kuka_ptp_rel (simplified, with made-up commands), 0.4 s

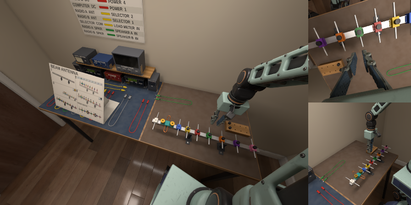R joints 0 14 11 123 -4 43 -2, 406 66 147, 0 0 -100, -27 96 0, 20. Torso joints 345. Head 33 52. Camera -17 176 675, 52 34 -78, 55 -84 0

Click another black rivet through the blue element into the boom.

PTP_REL {A1 6.20, A2 10.17, A3 -2.85, A4 -8.16, A5 -1.02, A6 -2.04, A7 -8.54}
